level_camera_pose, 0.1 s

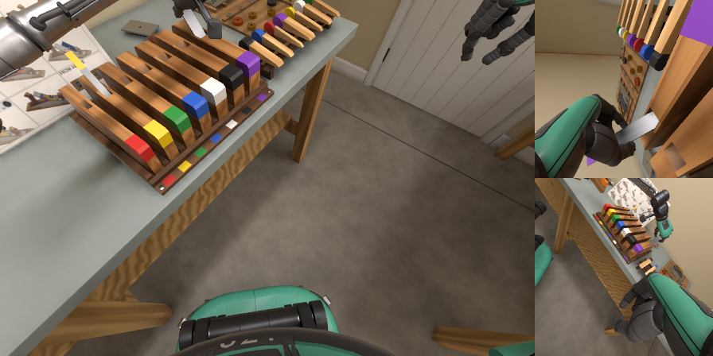R 345 224 354, 0 100 1, -98 0 21, 8, tips 15 30 125, 16 63 125, 6 44 74, -10 40 66, -22 39 60. L -169 280 573, -56 71 43, -61 0 -79, 12, tips 15 -28 124, 16 -66 126, 6 -44 66, -10 -42 59, -22 -40 53. Base. Camera 1195, 3 88 48, 100 -3 0
R586556339500600501402500521008t500500500i500500500m500500500r500500500l500500500 L458570393444571543439500421012t500500500i500500500m500500500r500500500l500500500 B500500500

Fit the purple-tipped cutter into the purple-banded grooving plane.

L460575391444571543439500421000t500494499i501506499
